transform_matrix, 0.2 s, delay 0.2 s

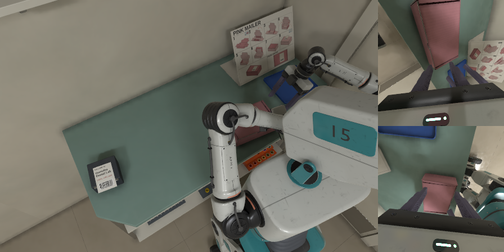R 433 -235 996, -1 34 -94, -100 -1 0, 90. L 358 -162 992, 50 -33 -80, 85 1 53, 56. Base. Camera -39 424 1902, 48 -21 -85, -40 -92 0
right matrix: 0.014 -1.000 -0.006 0.433 -0.940 -0.015 0.342 -0.235 -0.342 0.001 -0.940 0.996; gripper: 0.090
left matrix: 0.166 0.849 0.501 0.358 0.943 0.012 -0.332 -0.162 -0.288 0.528 -0.799 0.992; gripper: 0.056
base: 0.000 0.000 0.000

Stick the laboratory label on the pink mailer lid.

right matrix: 0.014 -1.000 -0.004 0.433 -0.940 -0.015 0.342 -0.234 -0.342 -0.001 -0.940 0.996
left matrix: 0.166 0.849 0.502 0.357 0.943 0.012 -0.333 -0.161 -0.288 0.529 -0.798 0.992
base: -0.068 -0.005 0.139
